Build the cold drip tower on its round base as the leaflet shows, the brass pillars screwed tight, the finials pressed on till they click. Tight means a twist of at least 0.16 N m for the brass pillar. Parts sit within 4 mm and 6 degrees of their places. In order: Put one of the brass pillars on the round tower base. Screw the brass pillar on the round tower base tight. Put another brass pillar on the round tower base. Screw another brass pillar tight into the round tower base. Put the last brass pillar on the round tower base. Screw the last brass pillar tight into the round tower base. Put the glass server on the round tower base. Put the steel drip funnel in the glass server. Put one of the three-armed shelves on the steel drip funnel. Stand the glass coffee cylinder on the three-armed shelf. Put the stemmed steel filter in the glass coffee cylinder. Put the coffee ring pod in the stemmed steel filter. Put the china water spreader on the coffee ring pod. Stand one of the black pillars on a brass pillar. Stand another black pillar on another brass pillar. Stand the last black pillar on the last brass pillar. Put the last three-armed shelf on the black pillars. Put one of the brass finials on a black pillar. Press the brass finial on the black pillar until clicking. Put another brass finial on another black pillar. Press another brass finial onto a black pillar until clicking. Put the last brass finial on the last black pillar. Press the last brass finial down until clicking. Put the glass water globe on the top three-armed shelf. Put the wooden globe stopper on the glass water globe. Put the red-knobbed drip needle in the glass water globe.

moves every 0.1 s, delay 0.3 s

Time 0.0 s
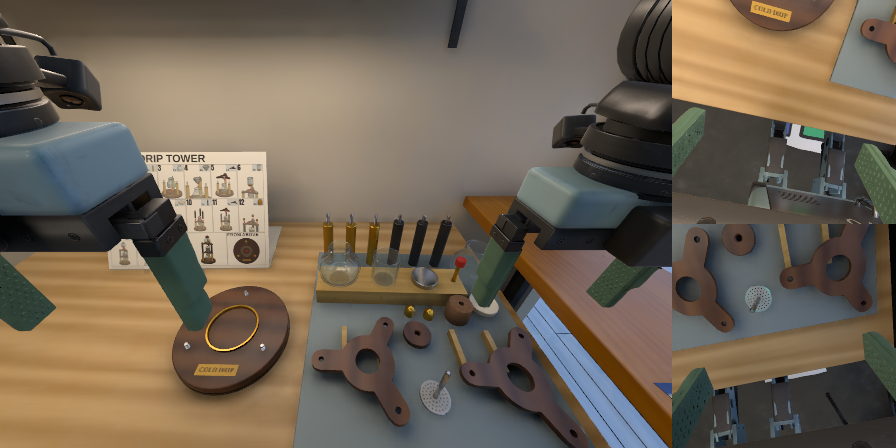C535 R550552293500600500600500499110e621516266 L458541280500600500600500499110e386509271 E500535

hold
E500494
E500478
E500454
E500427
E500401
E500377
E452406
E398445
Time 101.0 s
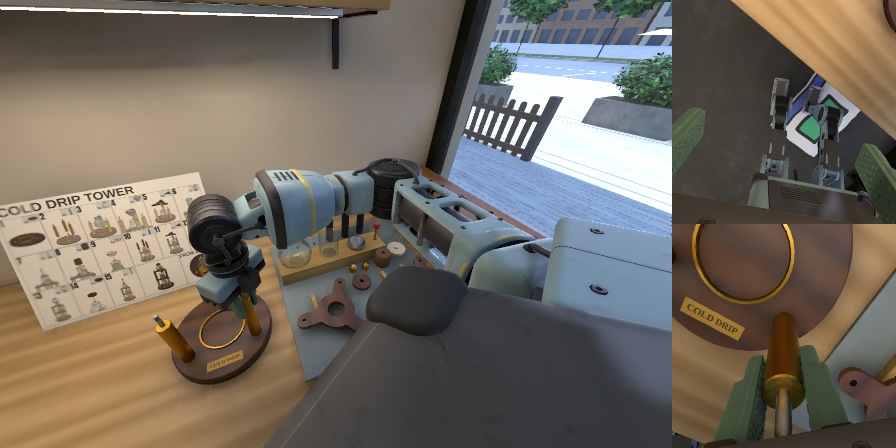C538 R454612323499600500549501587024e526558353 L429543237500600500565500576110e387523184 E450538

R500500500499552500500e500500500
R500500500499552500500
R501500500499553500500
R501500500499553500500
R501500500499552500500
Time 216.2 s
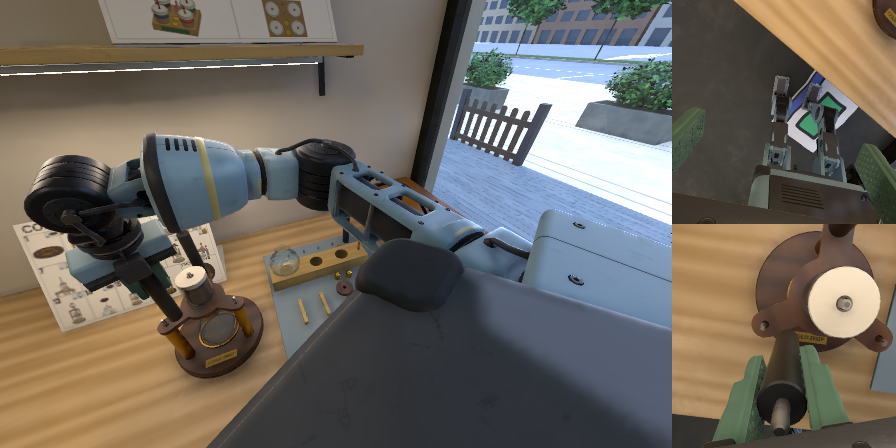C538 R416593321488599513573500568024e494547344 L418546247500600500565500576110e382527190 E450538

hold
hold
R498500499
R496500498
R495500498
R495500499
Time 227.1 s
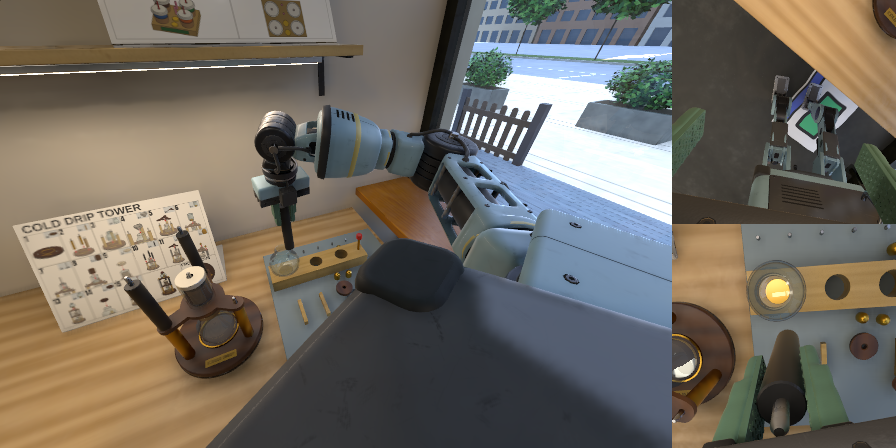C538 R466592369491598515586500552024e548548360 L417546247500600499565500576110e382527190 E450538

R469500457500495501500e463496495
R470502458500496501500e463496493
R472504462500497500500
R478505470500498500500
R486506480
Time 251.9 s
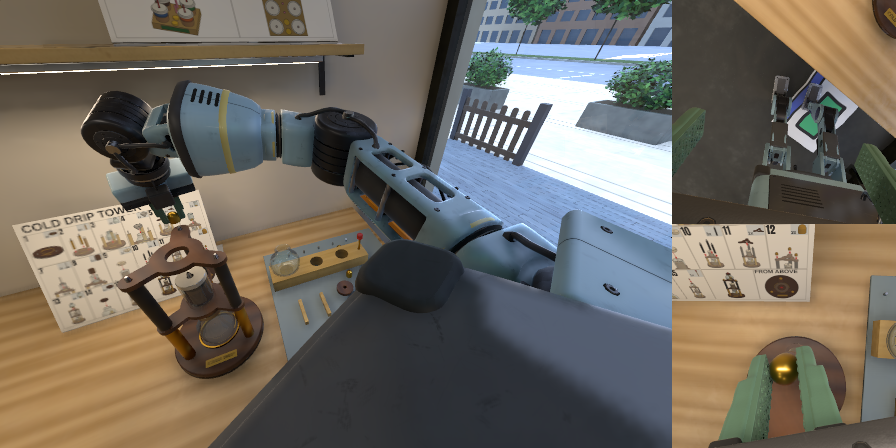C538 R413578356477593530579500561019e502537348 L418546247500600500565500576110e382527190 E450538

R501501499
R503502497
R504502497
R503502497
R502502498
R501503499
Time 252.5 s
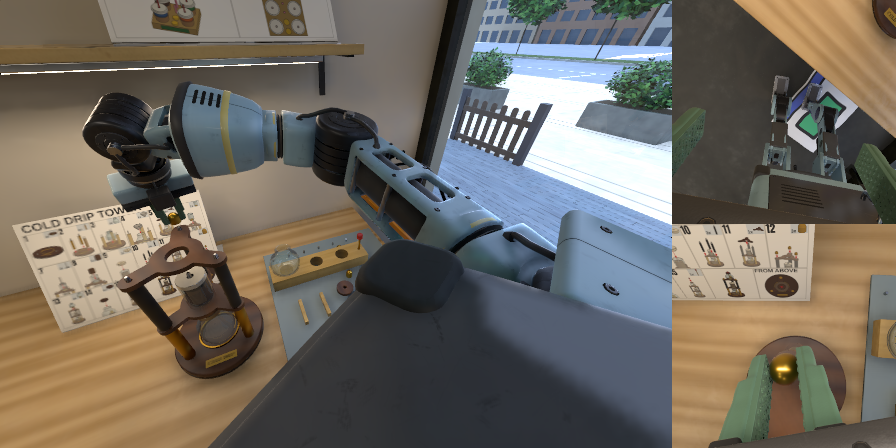C538 R414578355477592530579500561019e503537348 L418546247500600500565500576110e382527190 E450538

R500504500
R500505500
R500505500
R500504500
R500503500
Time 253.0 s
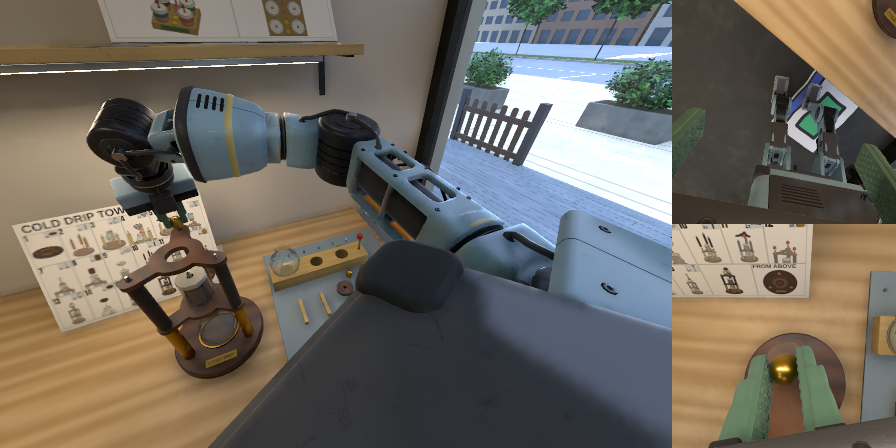C538 R414580354477593530579500561019e503538349 L418546247500600500565500576110e382527190 E450538

R500503500
hold
hold
R500501500500500500510
hold
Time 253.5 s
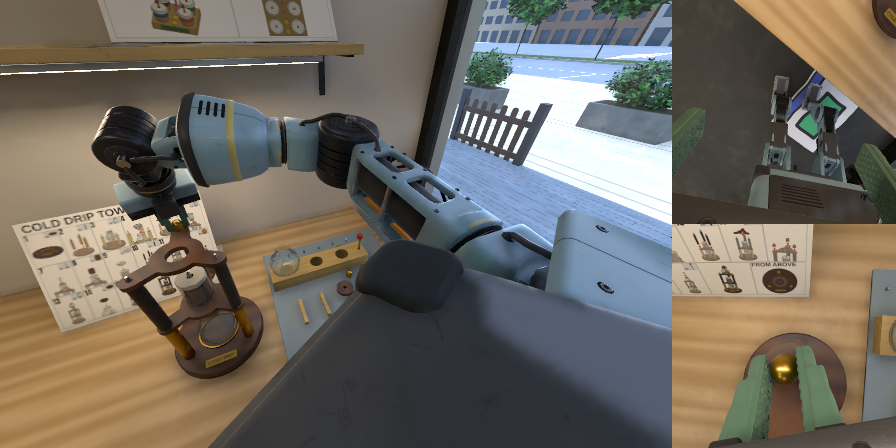C538 R414582354477592530579500561019e504539349 L418546247500600500565500576110e382527190 E450538

hold
hold
R500495501
R499488501
R499485501
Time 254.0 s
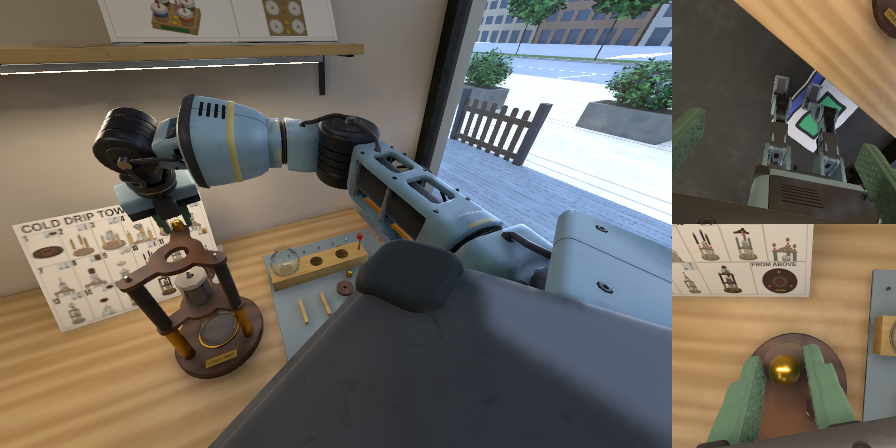C538 R414583354477592530579500561029e504539349 L418546247500600500565500576110e382527190 E450538

R499486501
R499490501
hold
hold
R500500500500500500471
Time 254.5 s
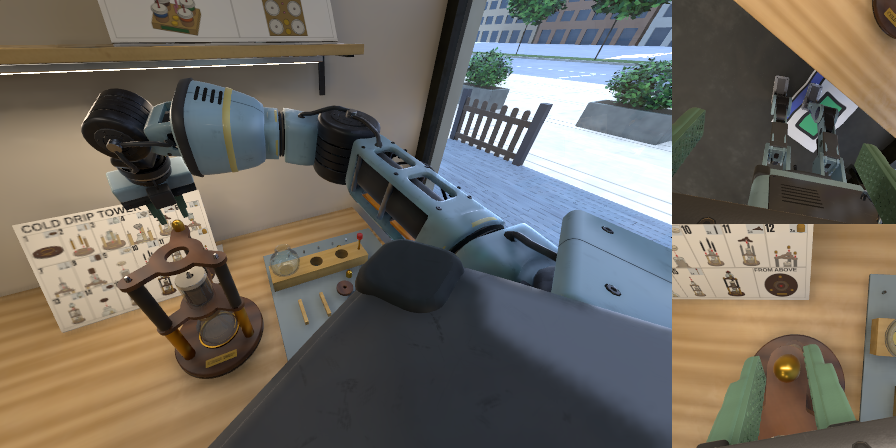C538 R414576355477592530579500561029e503536348 L418546247500600500565500576110e382527190 E450538

R500500500
hold
hold
R500501500
R500504500
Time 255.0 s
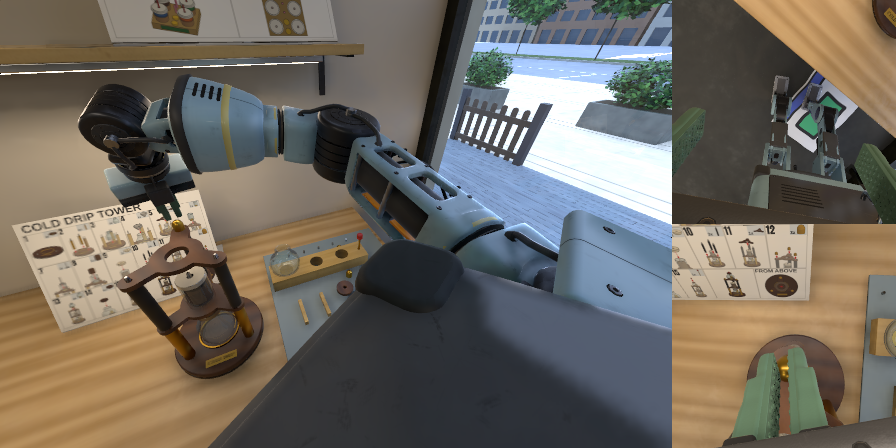C538 R414576355477592530579500561001e503536348 L418546247500600500565500576110e382527190 E450538

R500507500
R500508501
R500508501
R500511501
R499513502
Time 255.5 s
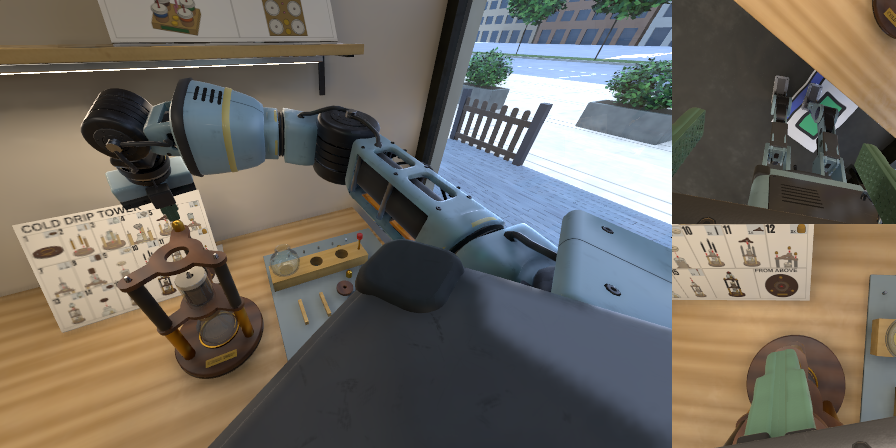C538 R414577355476592530579500561000e503536348 L418546247500600500565500576110e382527190 E450538

hold
R500511501
R500505501
R500500501
R500498501
hold
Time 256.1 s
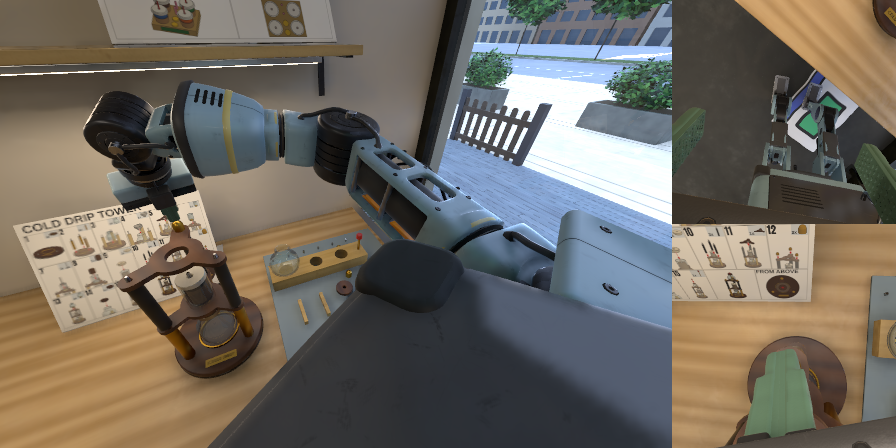C538 R413577355476592531579501561000e503537349 L418546247500600500565500576110e382527190 E450538

hold
hold
R500499499
R501496500
R506486501
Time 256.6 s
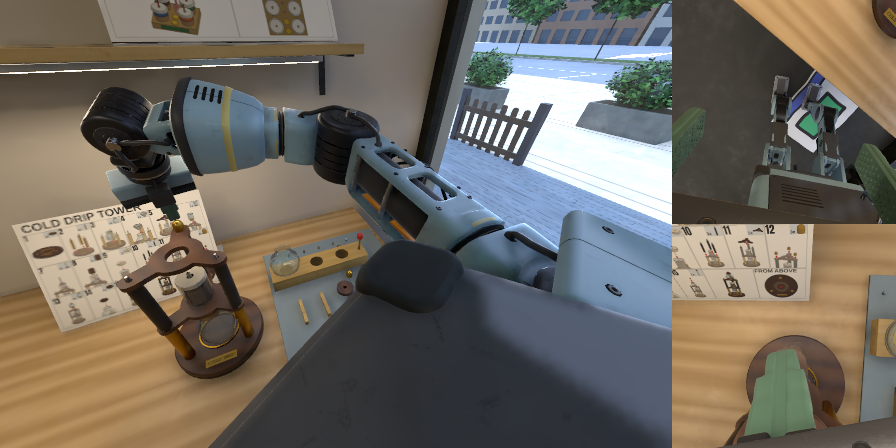C538 R414577355477592530579500561000e503536348 L418546246500600500565500576110e382527190 E450538

R513477503500501500500
R523477505500502500500
R533483507499503500536
R541494509499503500500
R546503511500503499500
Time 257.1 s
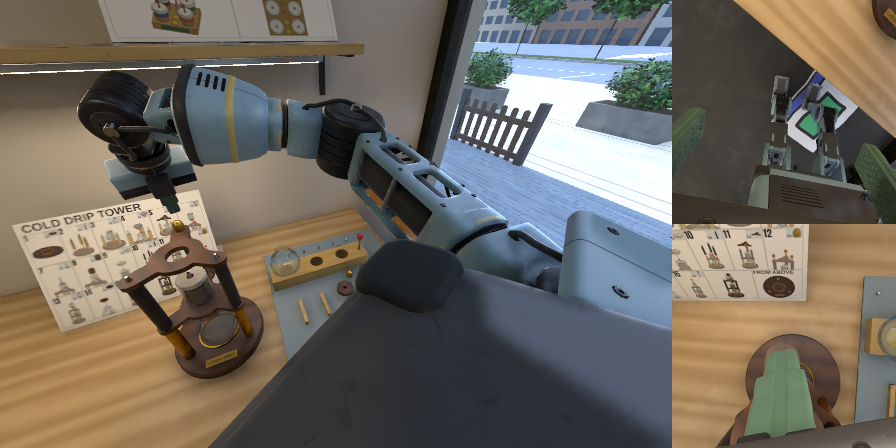C538 R417571356477592530580500561000e505533349 L418546247500600500565500576110e382527190 E450538

R549514511500504499500e545506514
R548522510500504500500
R545529510500504500500
R542534509499504499500
R540537509499504499500
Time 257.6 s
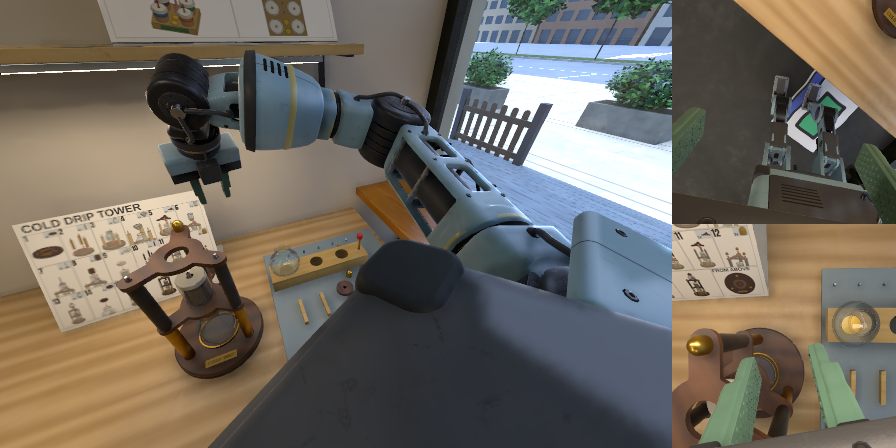C538 R439569361479592531583500556036e526533356 L418546247500600500565500576110e382527190 E450538

R539537509500504500500
R538539508500504500500
R536540507500504499500
R535541507499504499500
R534541507499503500500
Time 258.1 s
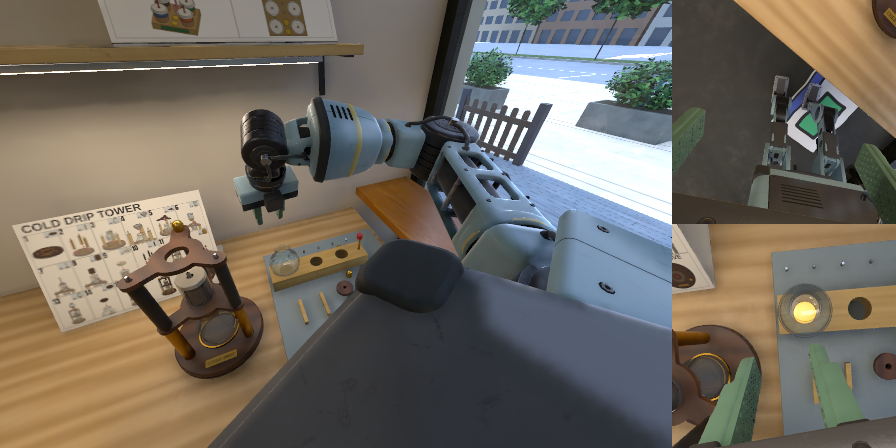C538 R463587366481593533587500549036e549543359 L418546247500600500565500576110e382527190 E450538

R534542507500503500500
R534542508500504500500
R534542508500504500500
R534541507500504500500
R535541507500504500500
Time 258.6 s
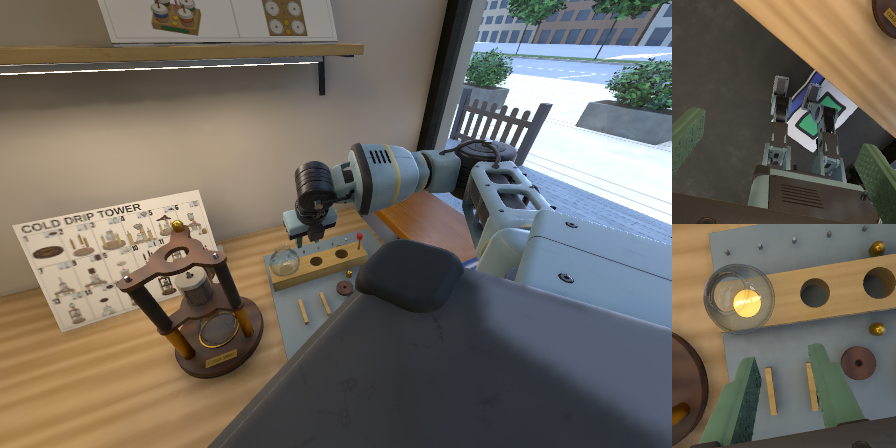C538 R482610369484593533590500543036e568552356 L418546247500600500565500576110e382527190 E450538

R534541507500504500500
R533540507500503500500
R531537507500503500500
R524528506
R516519503
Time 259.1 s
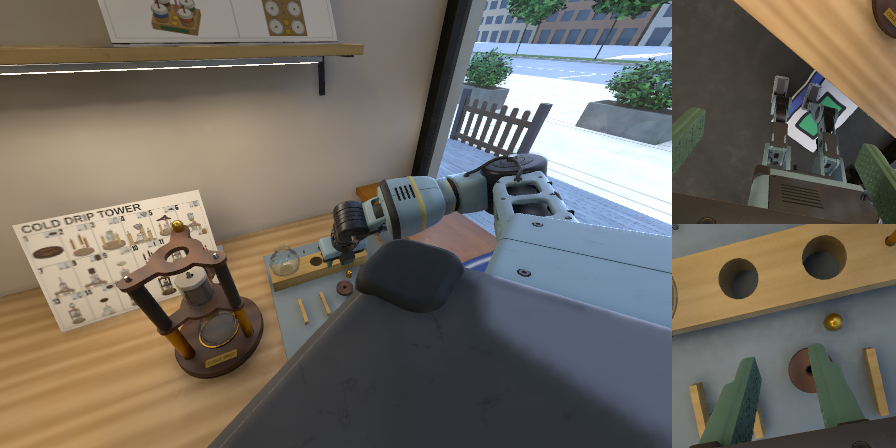C538 R501633373486593534593500536036e582556350 L418546247500600500565500576110e382527190 E450538

R507509501
R502503500
hold
hold
R497504509
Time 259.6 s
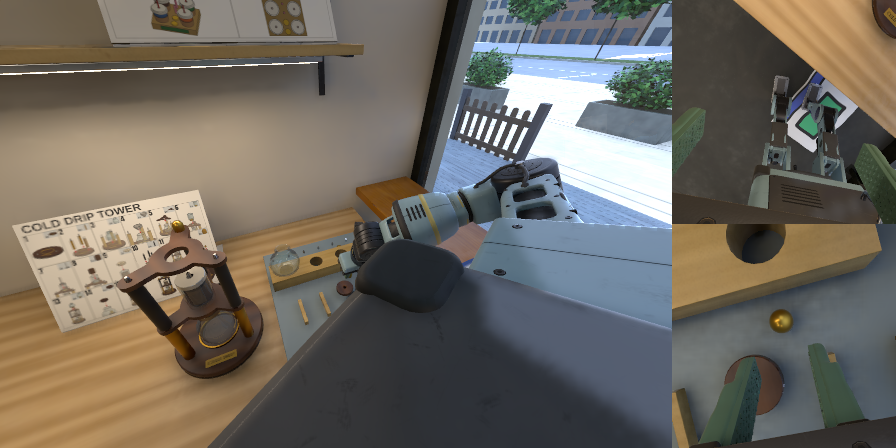C538 R513647376487593535594500534036e586557348 L418546247500600500565500576110e382527190 E450538

R494508518
R494513520e484503508
R495516517
R497516510
R500516502
R500510500
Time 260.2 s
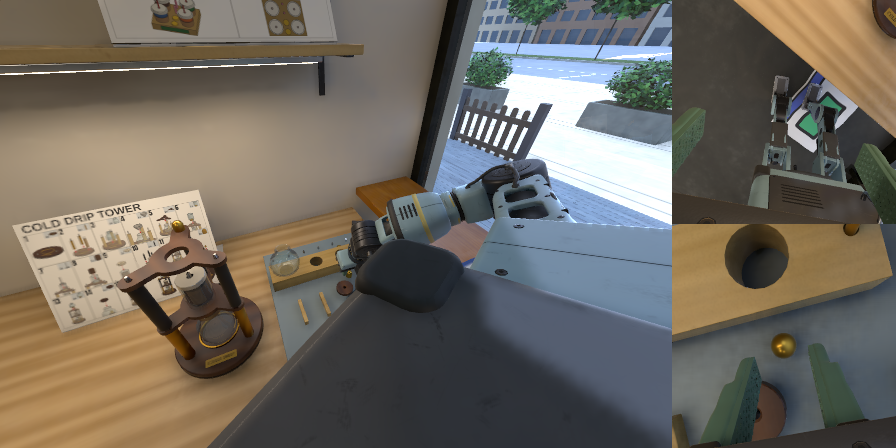C538 R511650382487593535594500534036e582558350 L418546247500600500565500576110e382527190 E450538

R500505500
hold
hold
R500500500500500500475
hold
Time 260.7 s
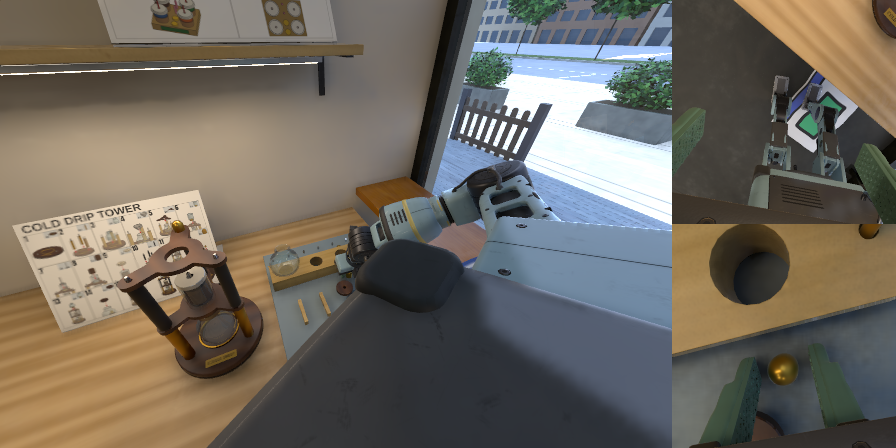C538 R510657384487593535594500534036e578560352 L418546247500600500565500576110e382527190 E450538

hold
hold
hold
hold
R500498500
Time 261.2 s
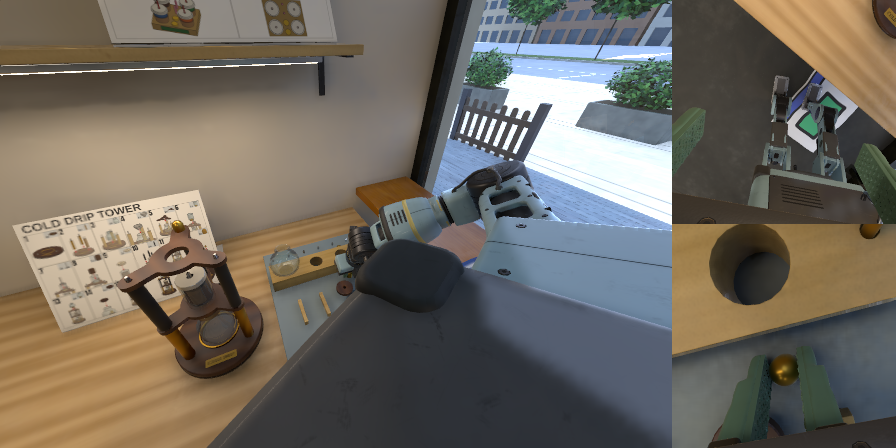C538 R510657384487593535594500534020e578560352 L418546247500600500565500576110e382527190 E450538

R500493500
R497480498500499500500
R494468495500498500500
R488459490500497500500
R482454486500496500500
R478453483500496499500
R475455481500496499500
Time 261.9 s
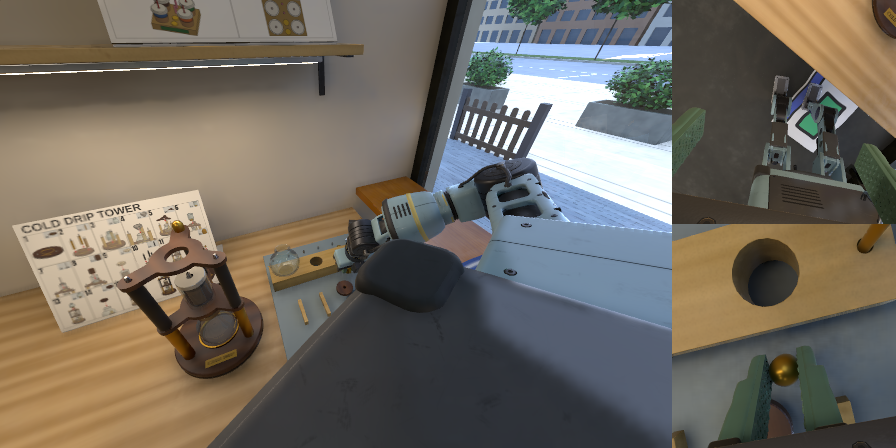C538 R509649383487593535594500535020e581558351 L418546247500600500565500576110e382527190 E450538

R473457480500495500500
R472459479500495500500
R471460478500495500500e481491509
R470461478500496500500e475489510
R469462477500496500500e471489511
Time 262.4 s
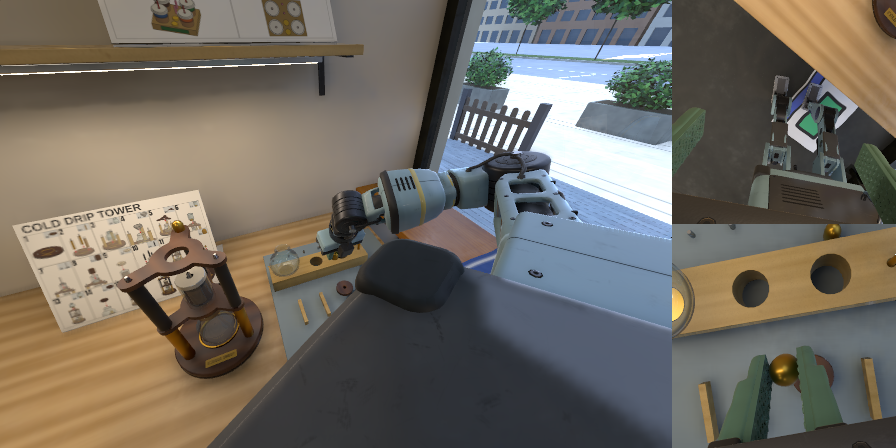C538 R496624374484593534590500543020e580554351 L418546247500600500565500576110e382527190 E450538

R468463476500495500500
R467464476500495500500
R466463475500496500500
R465467474500496500500
R464469474500495500500
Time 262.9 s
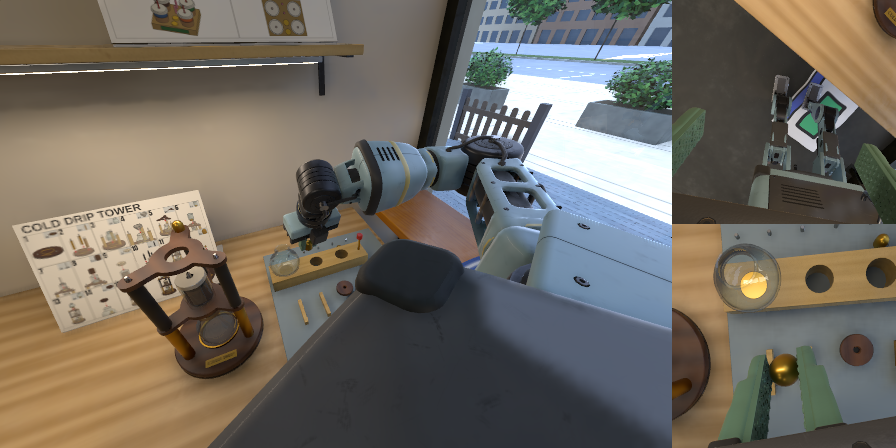C538 R480602361481593532586500550020e567548357 L418546247500600499565500576110e382527190 E450538

R463471473500495500500
R462474471500496500500e454481497
R461481471500496500500
R463488472500496501500
R470496477
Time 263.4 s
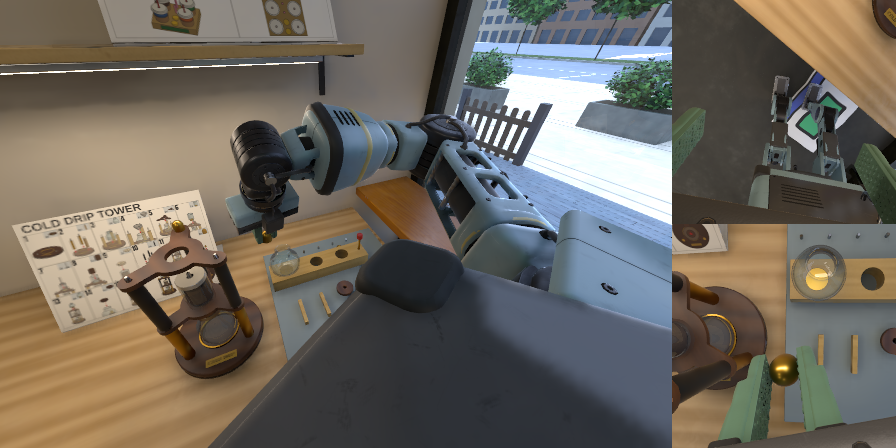C538 R460584347479593531582500558020e543541359 L418546247500600500565500576110e382527190 E450538

R480499485
R490500493
R497500498
hold
hold
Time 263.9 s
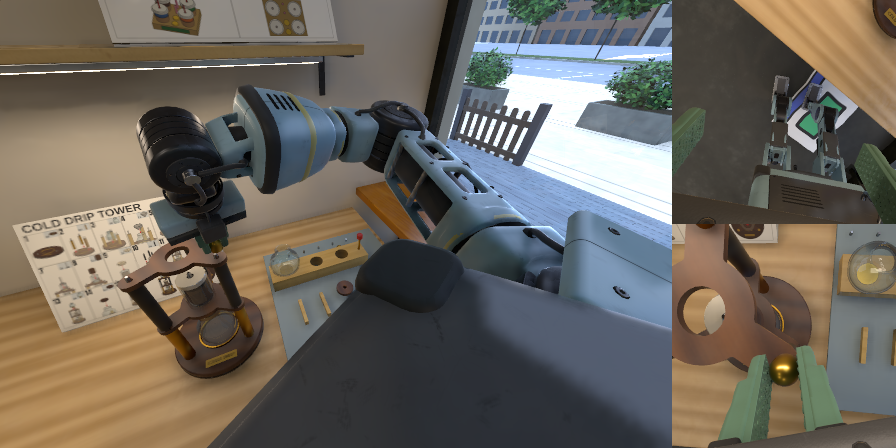C538 R443578334477593530579500562020e522535356 L418546247500600499565500576110e382527190 E450538

R501501500
R501502500
R501503501500500499500
R500504501
R500504501
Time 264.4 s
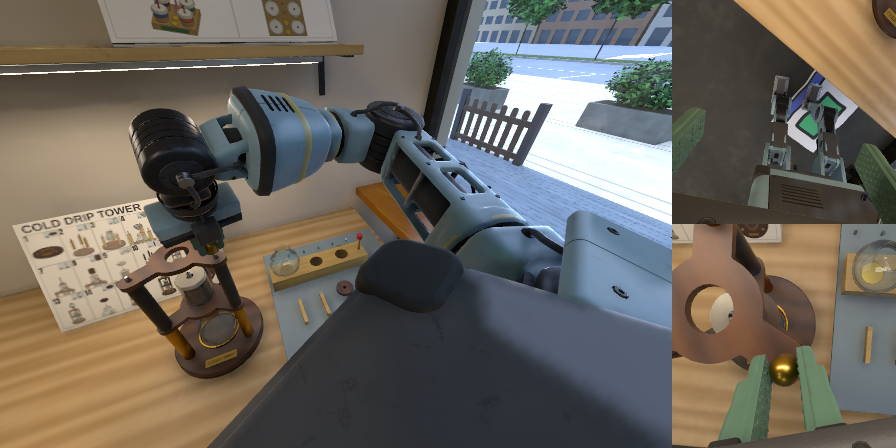C538 R442578333476593529579500562020e521535356 L418546247500600500565500576110e382527190 E450538

R500504500
R500504500
R500505500
R500505500
R500504500
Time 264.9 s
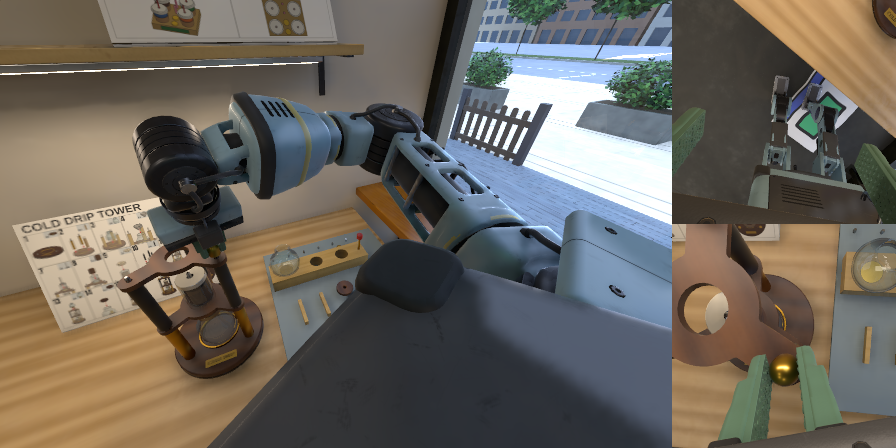C538 R442581333477593529579500562020e521536356 L418546247500600500565500576110e382527190 E450538

R500503500
hold
hold
R501501500500500500510
R501501500500500500509
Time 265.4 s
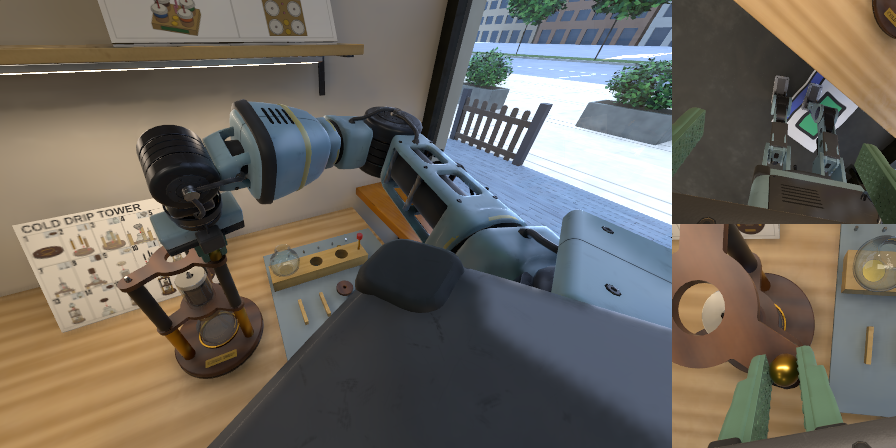C538 R442583333477593529579500562020e521538356 L418546247500600500565500576110e382527190 E450538

hold
hold
R499498500
R499492501
R499485501
R499484501
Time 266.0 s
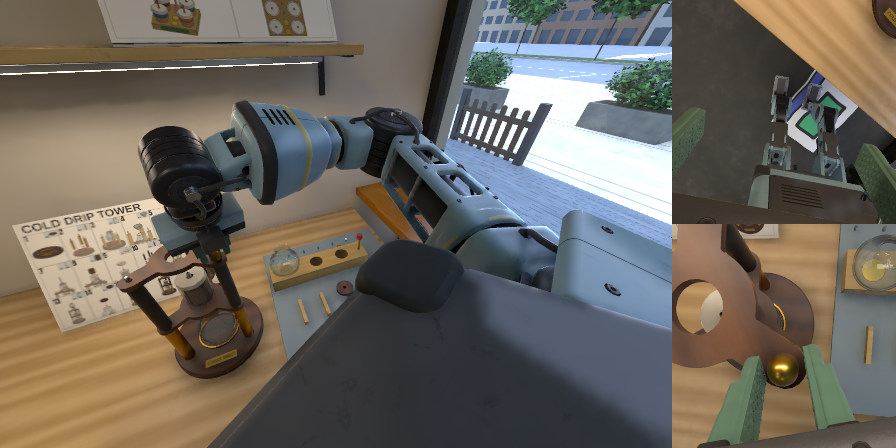C538 R442583333477593529579500562029e521538356 L418546247500600500565500576110e382527190 E450538

R499487501
R500493501
hold
hold
R500500500500500500471
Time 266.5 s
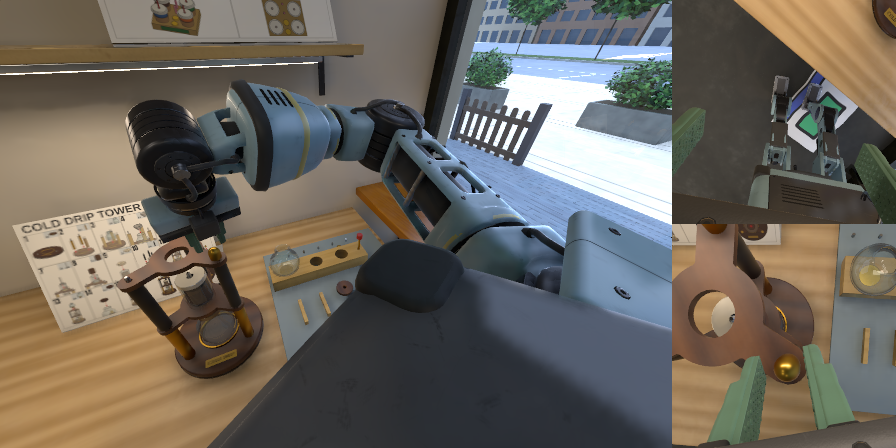C538 R441576334477593529579500562029e521535356 L418546247500600500565500576110e382527190 E450538

hold
hold
hold
hold
hold
hold
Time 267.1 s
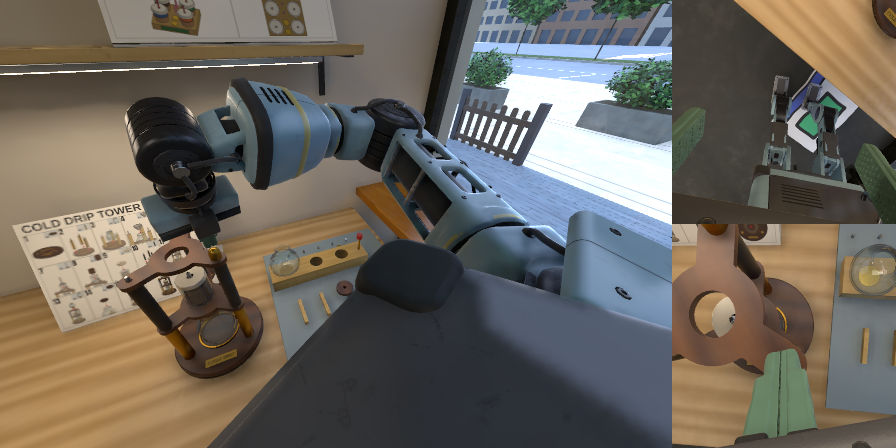C538 R442576334477593529579500562000e521535356 L418546247500600500565500576110e382527190 E450538

R500504500
R500507500
R499507501
R499508501
R499511501
R500513502
R500512502
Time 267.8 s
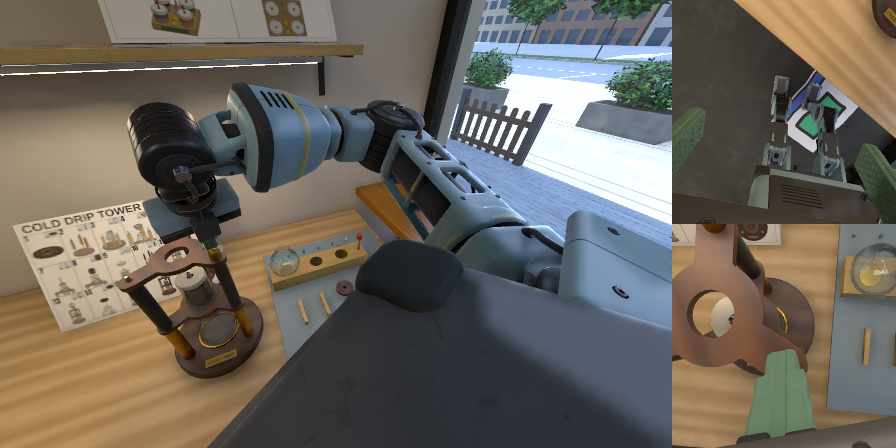C538 R441577334477593530579500562000e521535356 L418546247500600500565500576110e382527190 E450538

R500511502
R500505501
R500499501
R500498501
hold
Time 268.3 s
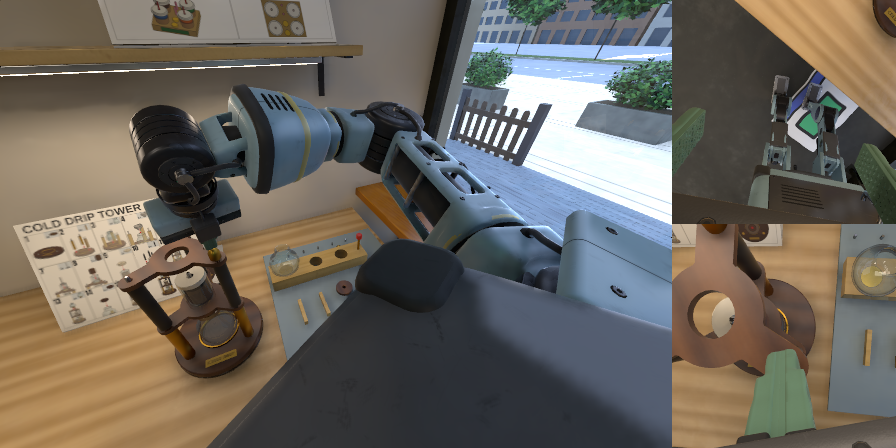C538 R441577335476592530579500562000e521536356 L418546247500600500565500576110e382527190 E450538

hold
hold
R500499500
R500496501
R503486504e505491499
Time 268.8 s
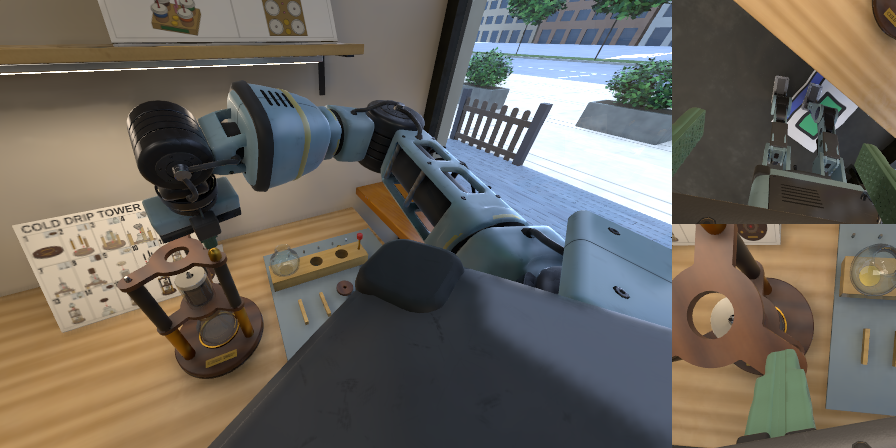C538 R442577334477593529579500562000e521535356 L418546247500600500565500576110e382527190 E450538

R508478509499501500500e511488500
R515477517498502499500
R521484524498502498536
R526493531497502498500
R529503536497503498500
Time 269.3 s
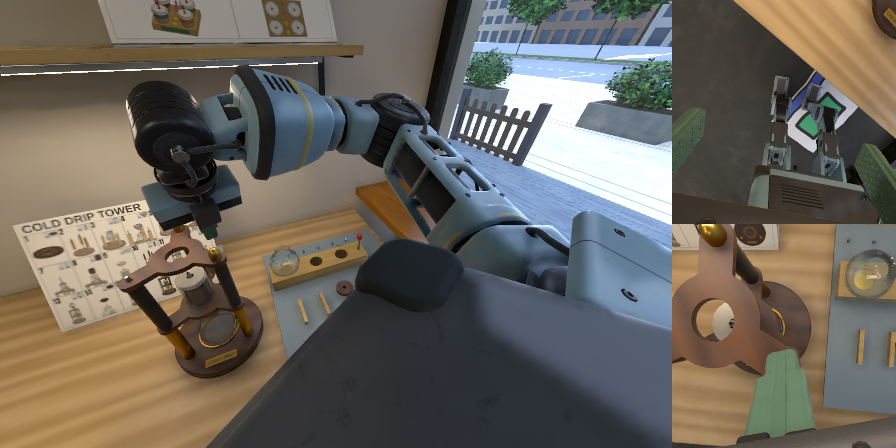C538 R443571337477593529579500561000e523532356 L418546247500600500565500576110e382527190 E450538

R530513537497504498500
R530521536497504498500
R529528535497503497500
R527532533497503497500
R526535531497503498500e527513499
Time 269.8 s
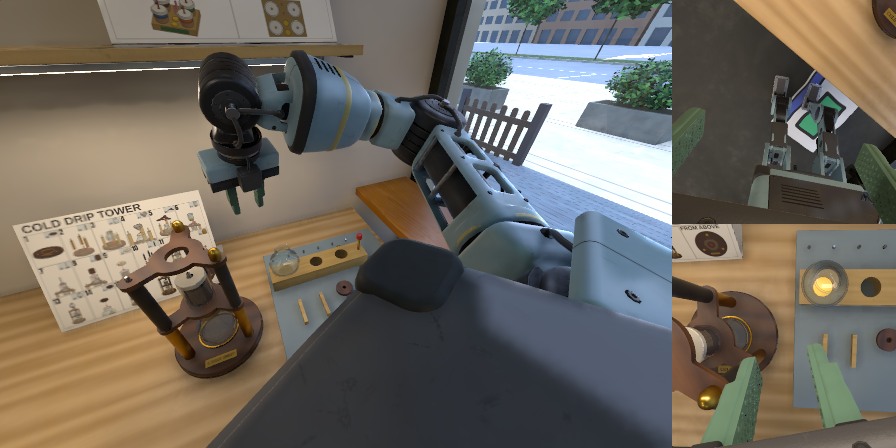C538 R457569354482595525582501557036e540535359 L418546247500600500565500576110e382527190 E450538

R525537530497504498500
R524538528497504498500
R523539527497503498500
R522540527497503498500
R521541526497504498500
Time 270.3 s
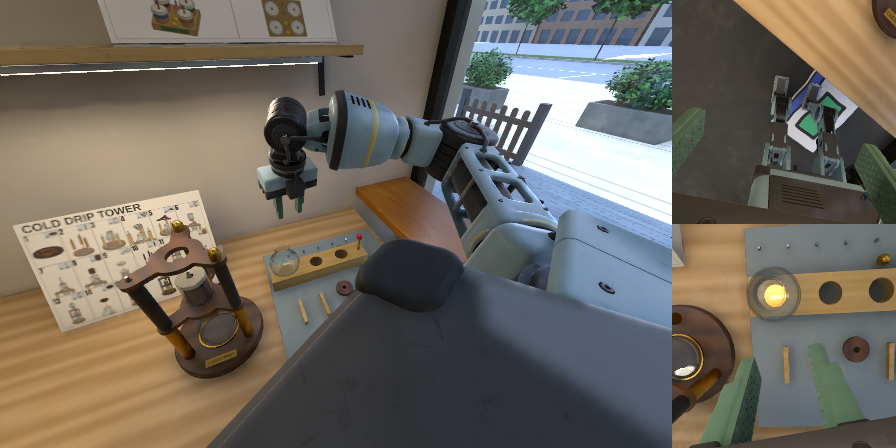C538 R473587372488597520586500551036e556544359 L418546247500600500565500576110e382527190 E450538

R521541526497504498500
R521541526497503498500
R522541526497503499500
R522540526497504499500
R522540526497504498500
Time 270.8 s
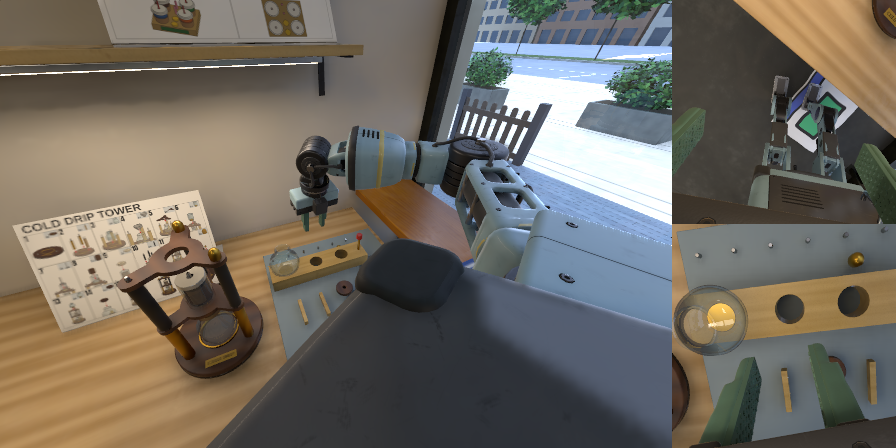C538 R485610386493599515589500546036e564551358 L418546247500600500565500576110e382527190 E450538

R521540526497503498500e493508501
R520539526497503499500
R518535524
R515527518499501500500
R510518512500501500500
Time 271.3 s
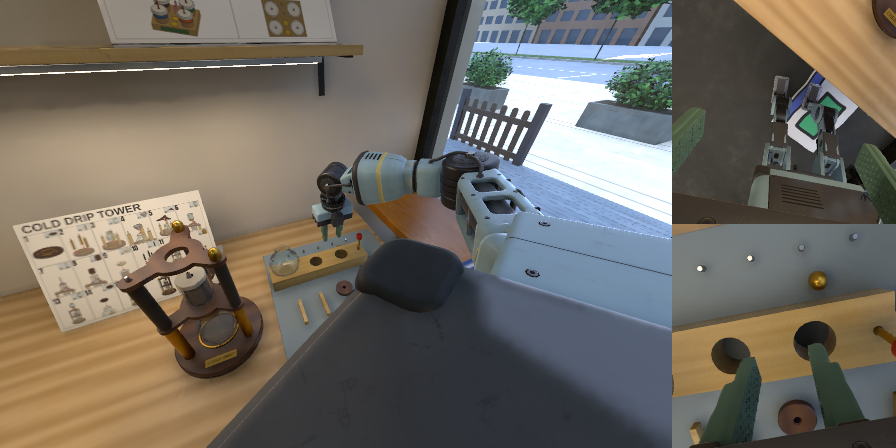C538 R497632401497600508592499540036e563557357 L418546247500600500565500576110e382527190 E450538

R504509506
hold
hold
hold
R497503508
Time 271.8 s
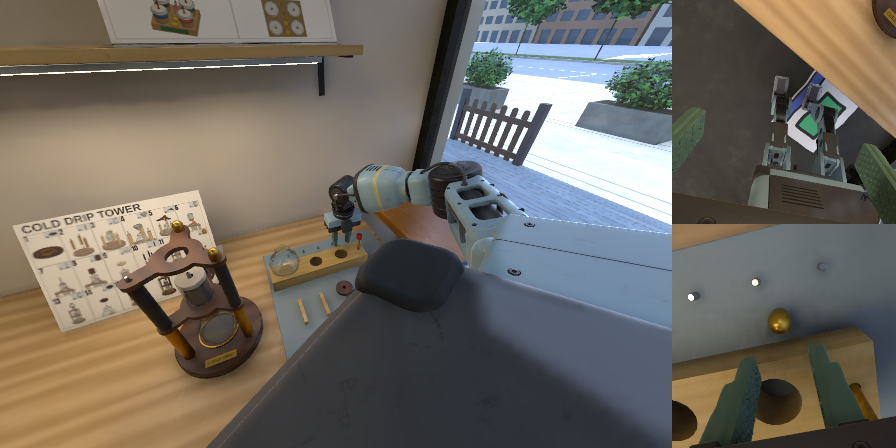C538 R504645409498600507593500538036e559562358 L418546247500600500565500576110e382527190 E450538

R494508514
R494518511
R498526505
R500524501
R500518500
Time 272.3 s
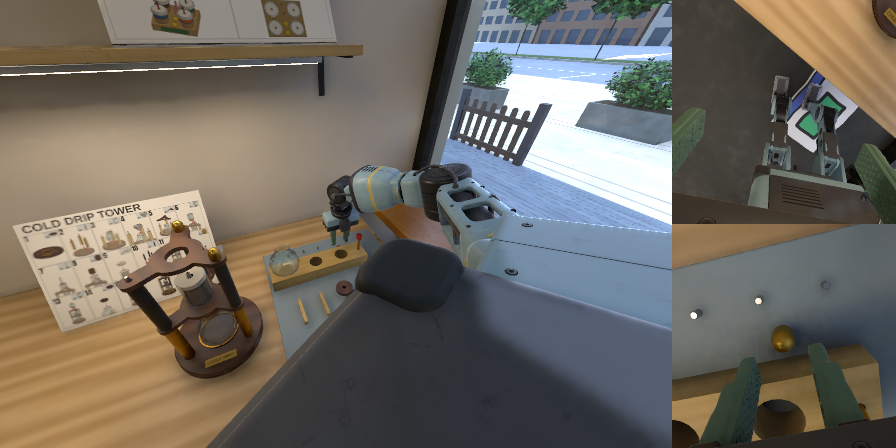C538 R503648413497600507593500538036e555563358 L418546247500600500565500576110e382527190 E450538

R500511500
R500505500
hold
hold
R500500500500500499475
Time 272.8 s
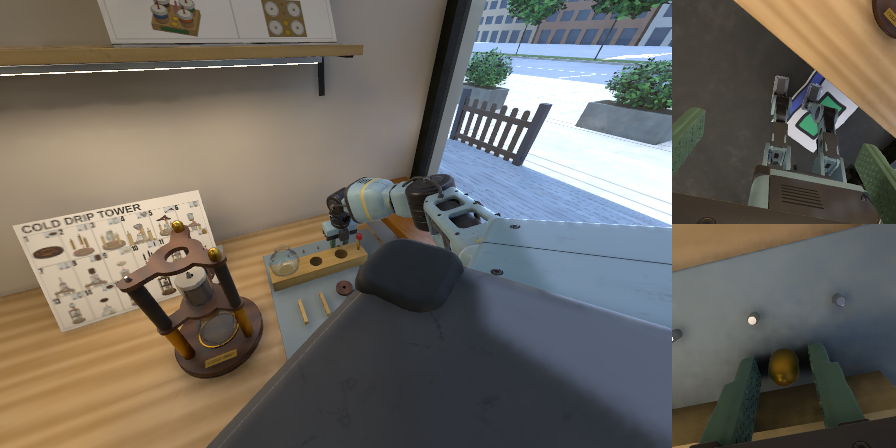C538 R503658414498600507593500538036e550569358 L418546247500600500565500576110e382527190 E450538

hold
R500500500
hold
hold
hold
R501491500
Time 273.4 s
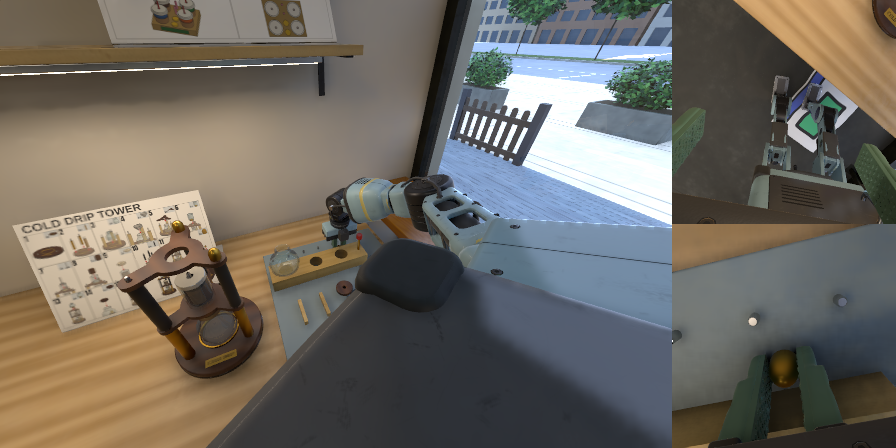C538 R502658414498600507593499538020e549569358 L418546247500600500565500576110e382527190 E450538

R500480500
R500471500
R500467499
R497459497500499501500
R494453494500498501500
R490450490499497500500
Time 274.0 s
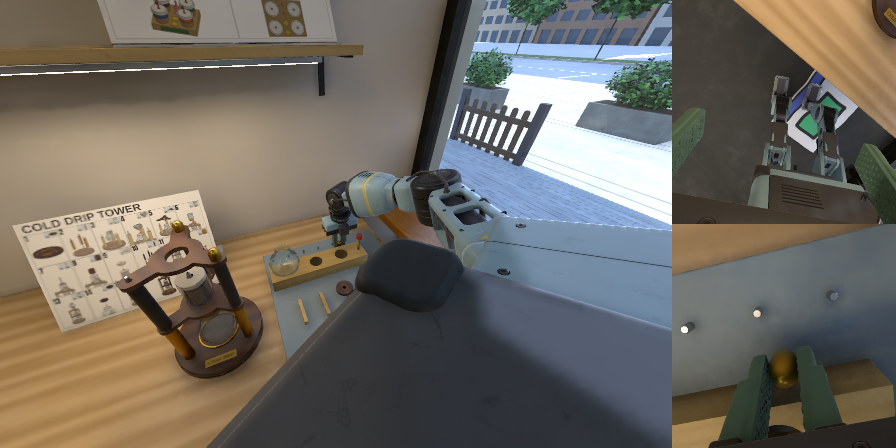C538 R503651414498600507593499538019e553566358 L418546247500600500565500576110e382527190 E450538

R486450485499496500500e506480501
R482452481500496500500
R480455478500497500500
R476457476499496500500
R474460474499496500500
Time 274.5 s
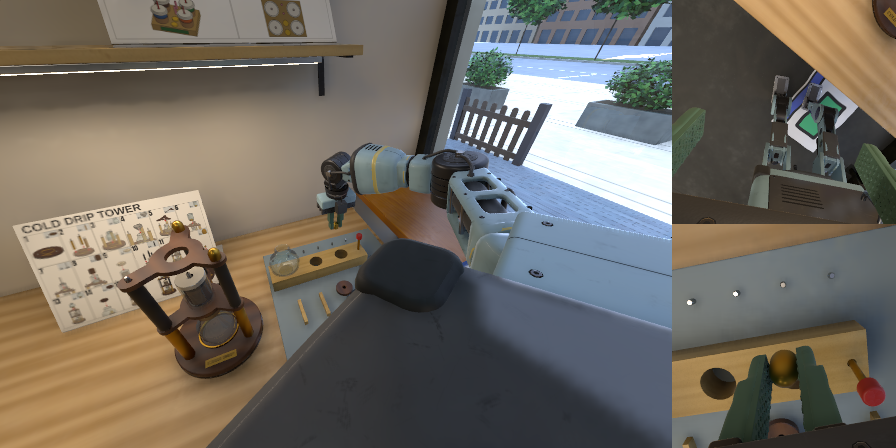C538 R498625410497600507591500542019e559555358 L418546247500600500565500576110e382527190 E450538

R472463472500496500500
R471466471500496499500
R468468469499496499500
R467471467500497500500e478486502
R466475465500497500500e476486501
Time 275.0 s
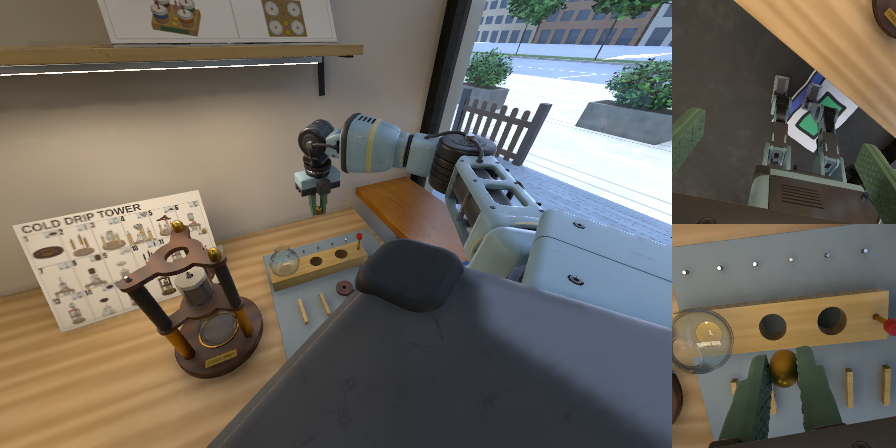C538 R485602396496600507588500548019e557548359 L418546247500600499565500576110e382527190 E450538

R466477464500496500500e473488500
R464479465500496500500
R464483464499496500500
R463486463499496500500
R462487462500496501500
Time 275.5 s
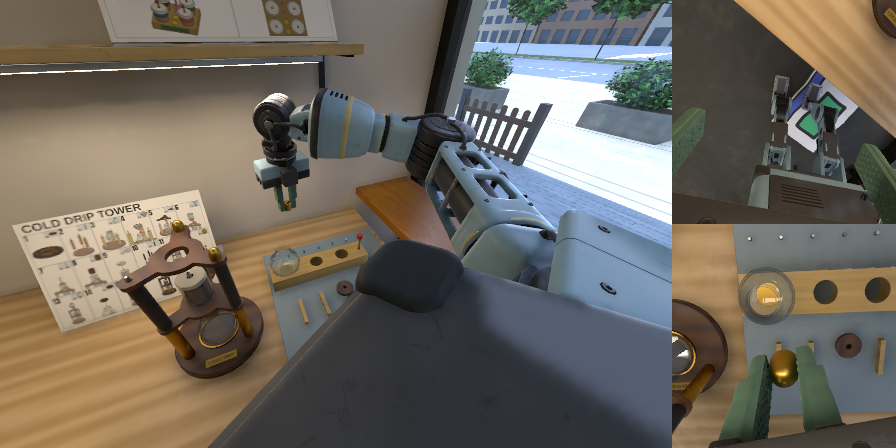C538 R467586377496600507584500554019e544541360 L418546247500600500565500576110e382527190 E450538

R462490462500496501500
R462493462500496500500
R461495462500496500500e460491486
R461497462500496500500
R462499461500496501500
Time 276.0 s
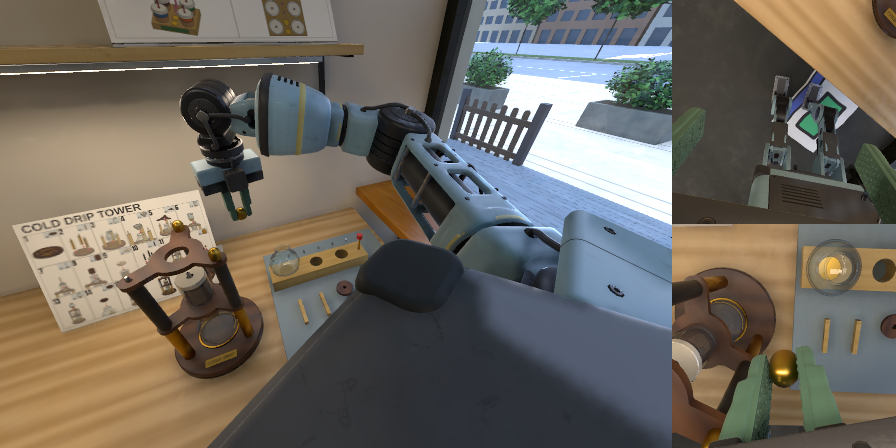C538 R446578357495600506580500560019e525537357 L418546247500600499565500576110e382527190 E450538

R462502461500497501500
R463503463500497500500
R466503466500497500500
R473503473
R482502482
